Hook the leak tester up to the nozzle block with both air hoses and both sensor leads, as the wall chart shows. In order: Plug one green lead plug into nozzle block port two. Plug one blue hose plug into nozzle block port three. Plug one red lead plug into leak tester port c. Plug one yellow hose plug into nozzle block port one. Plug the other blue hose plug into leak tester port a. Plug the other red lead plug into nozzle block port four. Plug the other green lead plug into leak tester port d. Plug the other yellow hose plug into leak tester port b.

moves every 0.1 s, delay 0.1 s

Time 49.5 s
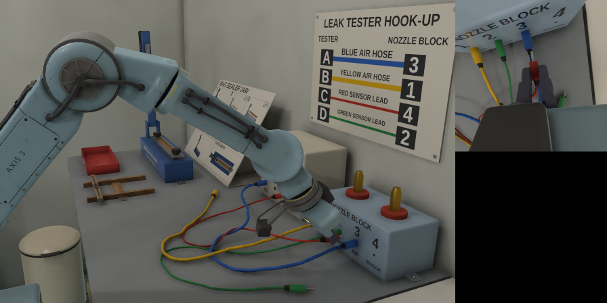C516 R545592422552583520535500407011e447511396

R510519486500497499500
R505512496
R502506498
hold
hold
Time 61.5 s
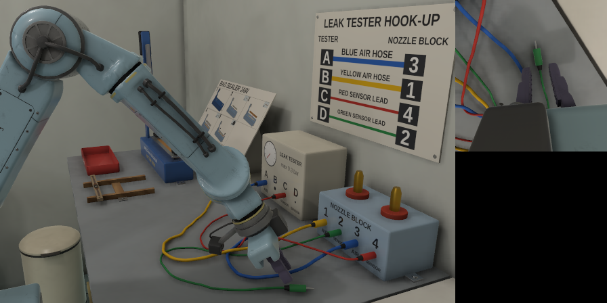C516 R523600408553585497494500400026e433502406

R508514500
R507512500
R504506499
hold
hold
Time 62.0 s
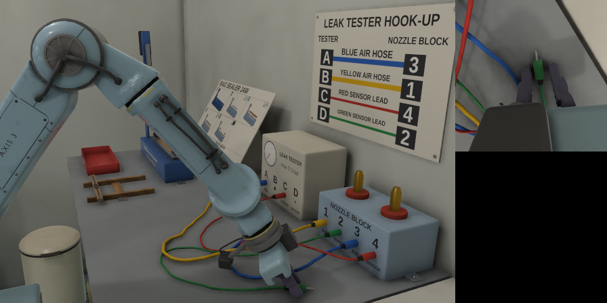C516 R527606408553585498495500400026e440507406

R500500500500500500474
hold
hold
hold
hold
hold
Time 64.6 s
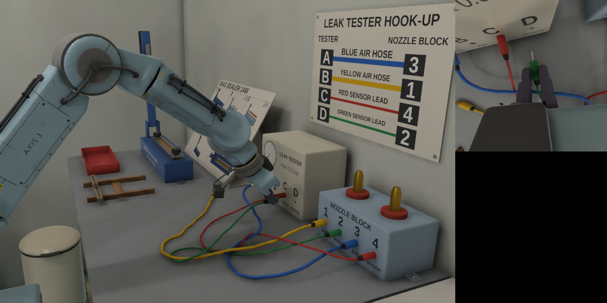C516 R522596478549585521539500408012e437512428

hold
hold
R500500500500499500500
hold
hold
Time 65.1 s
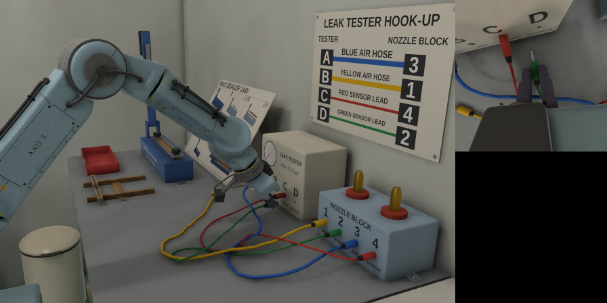C516 R522598480549584521540500408012e438513430

R505499497
R510498495
R512498495500501501500
R512498498
R511499501
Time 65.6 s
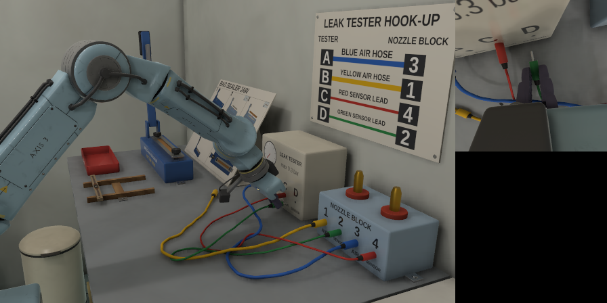C516 R525598478549585521540500408012e441514429

R509500502
R507500503
R508500504
R508500504
R509500505
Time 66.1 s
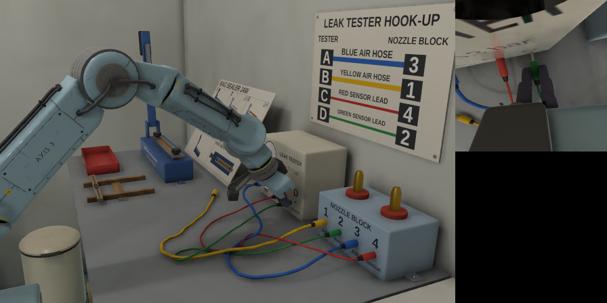C516 R530597479548585521539500408012e444517429

R509500505
R509500505
hold
hold
R501500501
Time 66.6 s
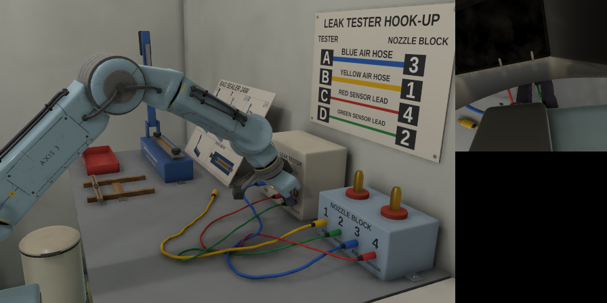C516 R533597480548586520539500408012e446520430

R497500500
R496500499
hold
hold
hold
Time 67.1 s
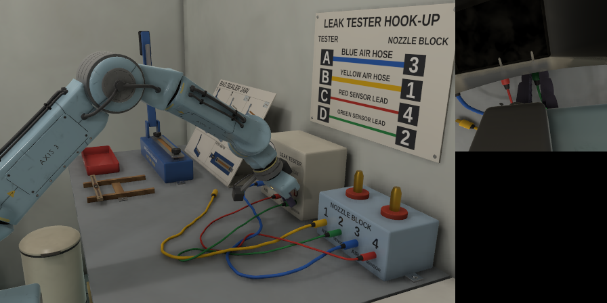C516 R533597480549584521539500408012e446519430

R497499500500500501514
hold
hold
hold
R497496500
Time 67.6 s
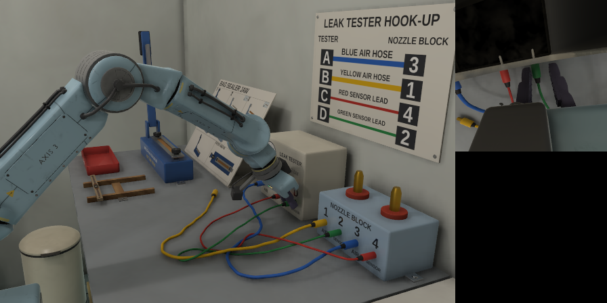C516 R532597480548585521539501408026e445519429

R492489499
R485481500500498500500
R477477503500494500500
R471479508500489500500
R469487513500485500500
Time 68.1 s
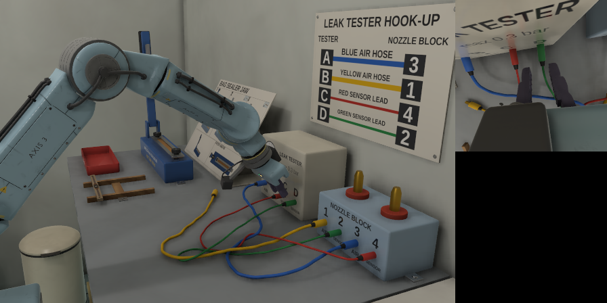C516 R524589481547585524545501411026e440513427

R470495517500483500500
R470498519500482500500
R470499519501483500500
R470501519501483500500
R470503518500483499500
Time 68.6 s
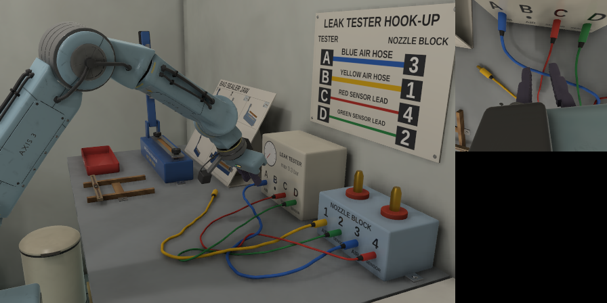C516 R508587490538584538570501429026e436508420

R469505518500482500500
R470506518501482500500e508502490
R471507518501482500500e509504491
R471507517501483500500e508504494
R471507517500484500500e508505497
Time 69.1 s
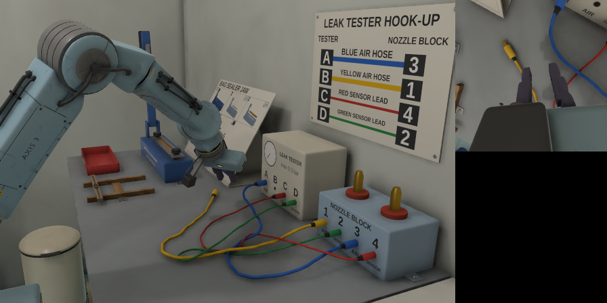C516 R491589500524584549590500456026e438508416

R477506514500487500500
R482505510500490500500
R489503506501494500500
hold
R500501500
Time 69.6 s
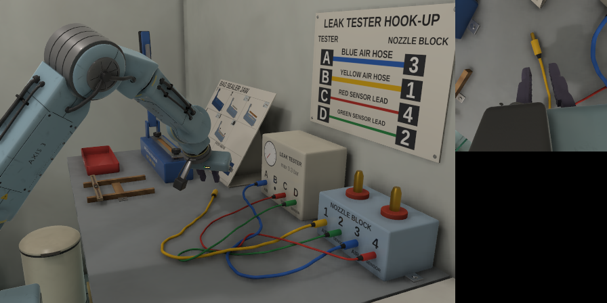C516 R481592506514583554596500474026e441510415

hold
hold
R502505504500497500500
R503511508500494500500
R505517511500492500500
R505520513500491500500
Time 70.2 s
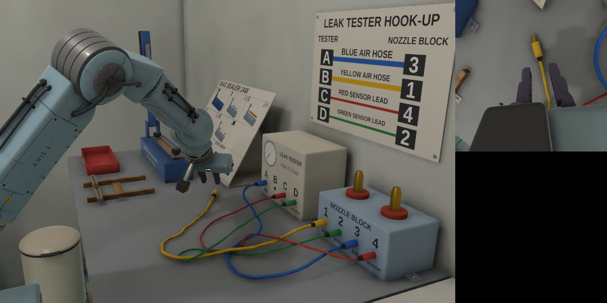C516 R482594507512583554598500478026e444512416

R504521513500493500500
R502518512
R502514510500499500500
R501512508
R501506504
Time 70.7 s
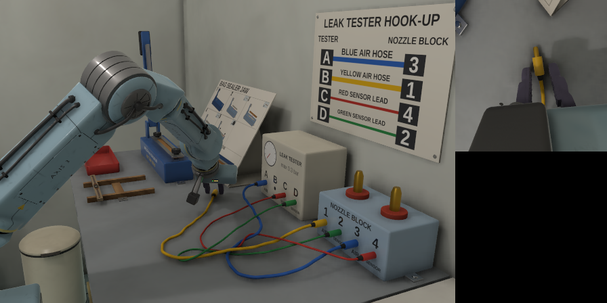C516 R484604514506583555599501488026e452521421

hold
hold
hold
R500500500500500500474
hold
hold
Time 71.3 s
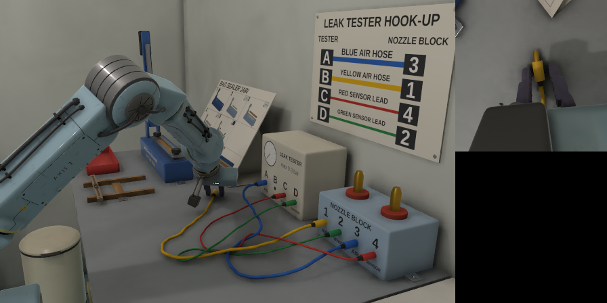C516 R484605515506583555599501488024e453522422

hold
hold
hold
R500499500
R500490500500502500500
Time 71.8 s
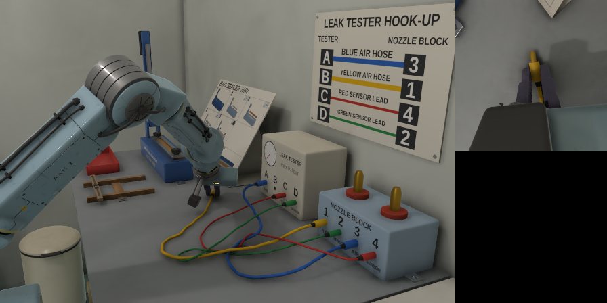C516 R484606515506583555599501488014e453522422

R501479500500505500500
R503470498500509500500
R507468497500513500500
R512475495500517500500
R515485494500518500500
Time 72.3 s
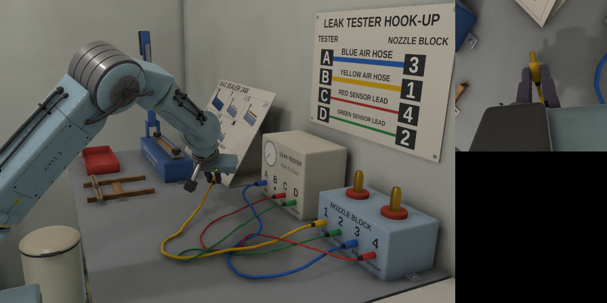C516 R486594514513583554597501475014e445515422

R518493492500519500500
R518496491499519499500
R518499492499519499500
R518499492500519500500
R518500491500519500500
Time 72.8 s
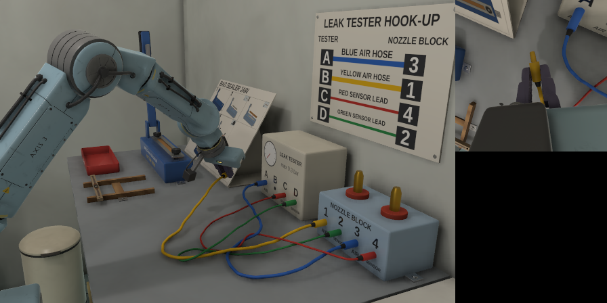C516 R495590510531583545582500443014e436511428

R518501491500520500500
R518503492500520500500
R519506491500519500500
R519511492499518500500
R518515492499517500500
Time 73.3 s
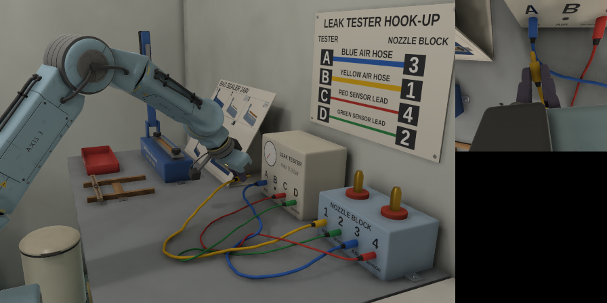C516 R505591505545583532557501418014e431512437

R515519495500512500500
R510518497500506499500
R505512499500503499500
hold
hold
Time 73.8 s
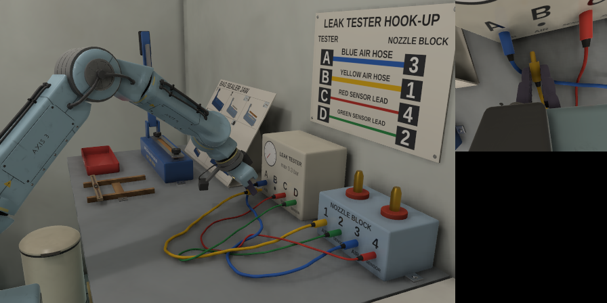C516 R512599503550583522540500408014e431518445

R506499497
R511496495
R514496495
R513496498
R511497501
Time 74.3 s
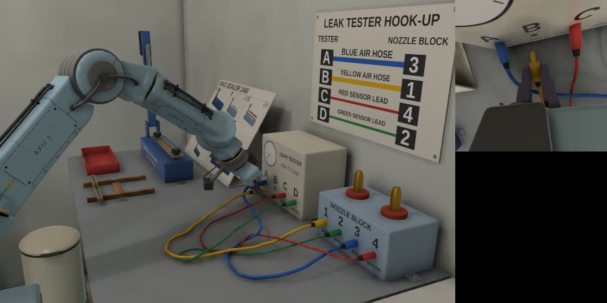C516 R515598501551583522540500408014e434518444

R509499502
R507500504
R508500504
R509499504
R512499504500500500500
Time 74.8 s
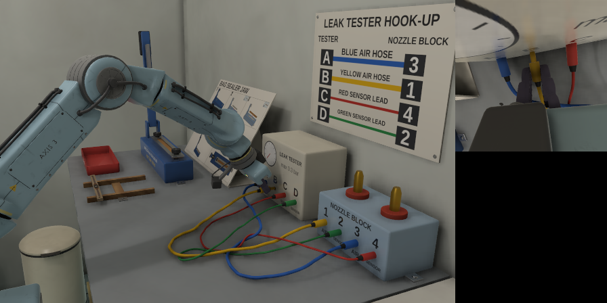C516 R520598503550584522540500408014e437521444

R515500506
R518500507
hold
hold
R507501501
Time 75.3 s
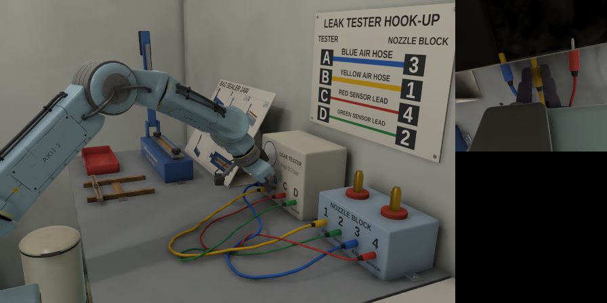C516 R522597504548585521539500408014e439523445

R504501499
R503500499
R503500499
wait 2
R498500497500500501500
R493501496499500502500
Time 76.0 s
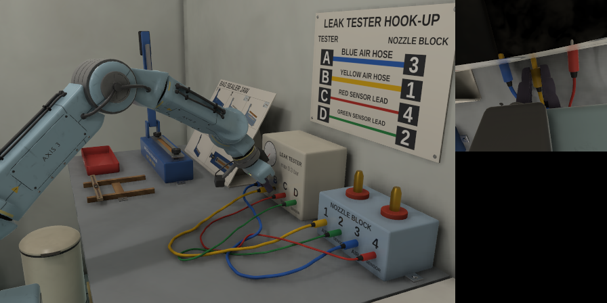C516 R522598504550584522540500408014e439523445

R487502498
R485503501500500500500
R487503502501500498500
R490503502
R493502502500500499500
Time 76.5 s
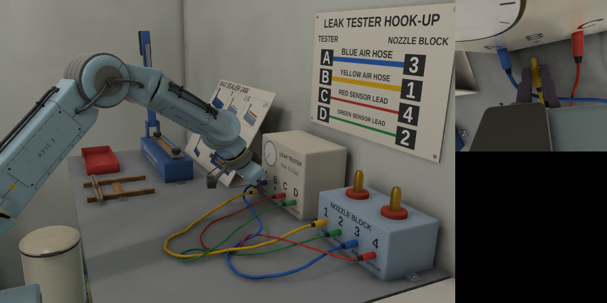C516 R516599503549584522540501408014e435520445

hold
hold
hold
R505499498
R510497496
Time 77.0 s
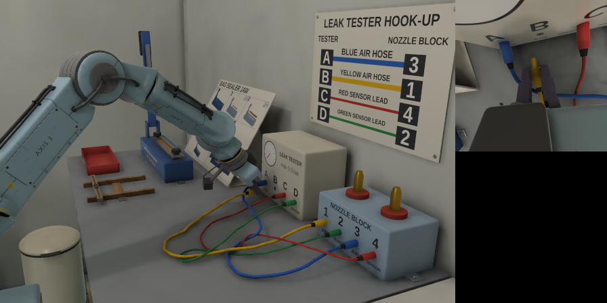C516 R514599503550584522540500408014e433519445

R513496497
R513497499500500501500
R511499501
R509499502
R508499504
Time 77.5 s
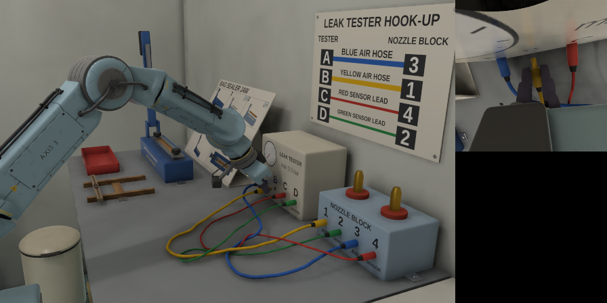C516 R520598503549584522540501408014e438521444

R507500504
R506500503
R505500504
R504499503
hold
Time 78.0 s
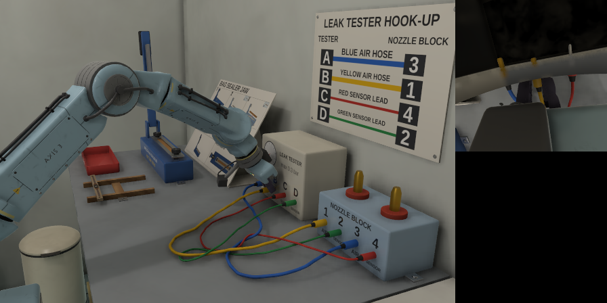C516 R524598504549584521539500408014e440524445

R501500502
hold
R501500502500500499510
R501500502500500499508
hold
hold
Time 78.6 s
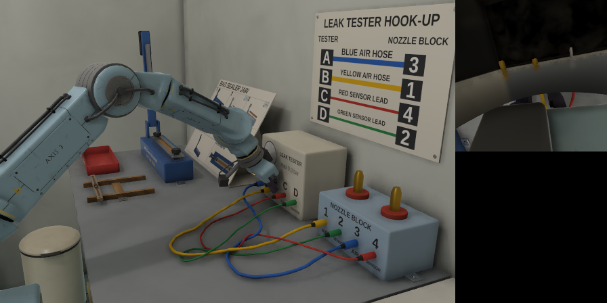C516 R524598504550584521539500408023e440524445

R499499500
R496500500
R493500499501500499500
R493501497
R495500496
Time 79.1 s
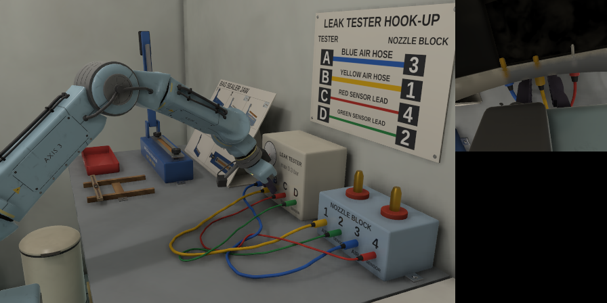C516 R523598504550584522539500408022e439523445

hold
R499500499
hold
hold
R500500500500500500478
hold
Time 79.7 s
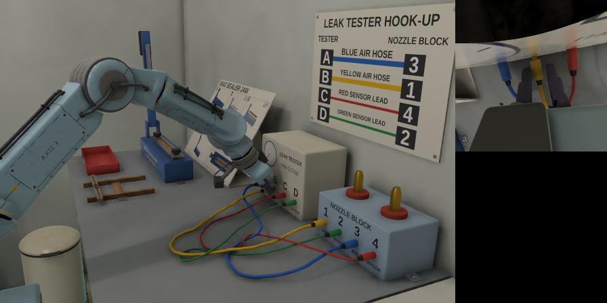C516 R521598503551583522539501408022e438522445

hold
hold
hold
hold
hold
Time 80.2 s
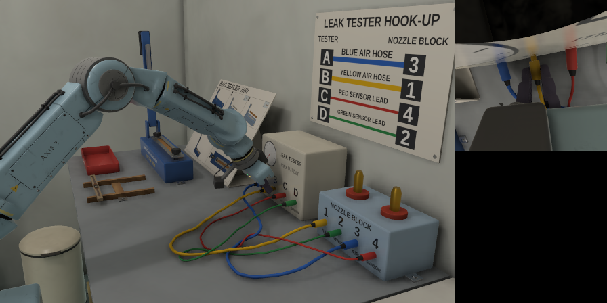C516 R521598503551583522539500408014e438522445

hold
R503500502499499502500
R505499503498499504500
R508500505
R510500505
R509501505501499499500
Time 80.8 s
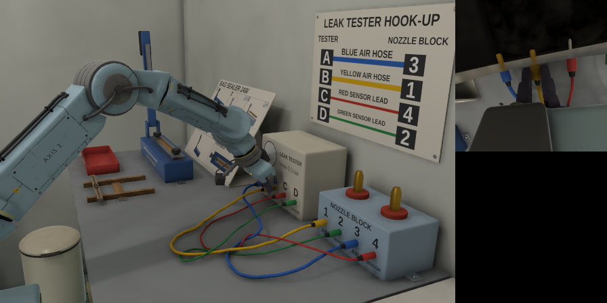C516 R522597503547586520539500408014e440524445

hold
R502500502
R498500500
R497500500
hold
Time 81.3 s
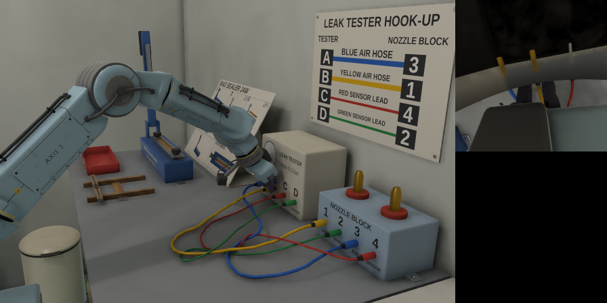C516 R523598503547586521539500408014e440524444

hold
R497500500500500501512
hold
hold
hold
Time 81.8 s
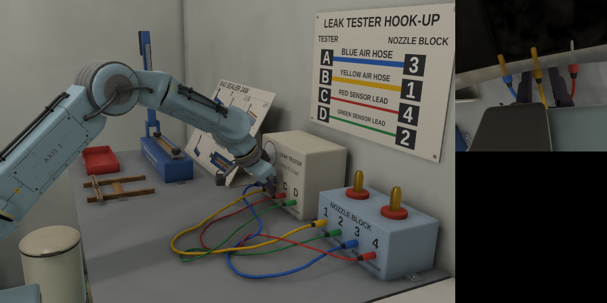C516 R522598504547586521540501408026e440523444

R498496500
R493488500
R486477497
R480468493
R475462489
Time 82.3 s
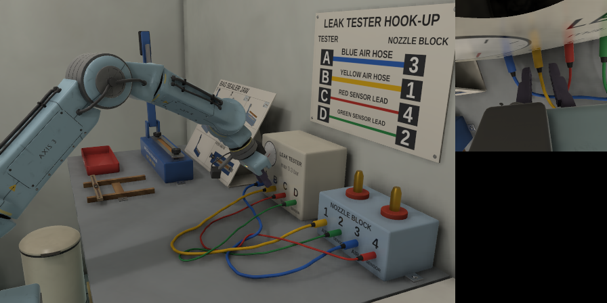C516 R518591503547586521540501408026e437520443

R472460487
R471461486
R471463486
R476468488
R483476491
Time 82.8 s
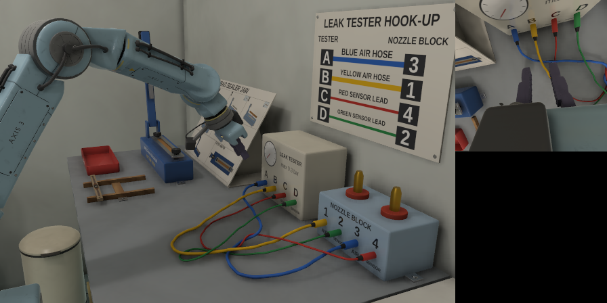C516 R503570496547586521540501408026e422505433

R490487495
R496495498
R499499500
hold
hold
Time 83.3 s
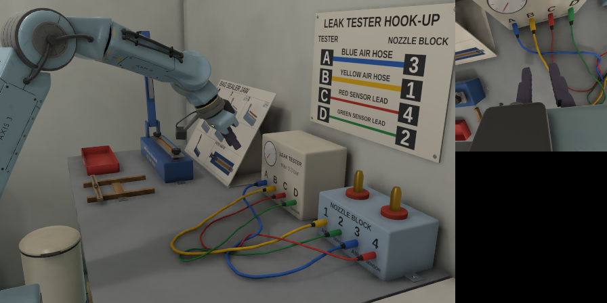C516 R499565494547586521540501408026e417501429

hold
hold
hold
hold
hold
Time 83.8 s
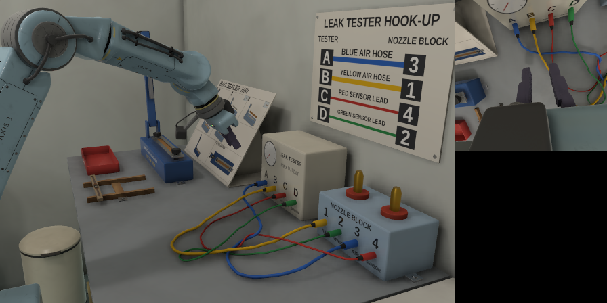C516 R499565494547586521540501408026e417501429

done
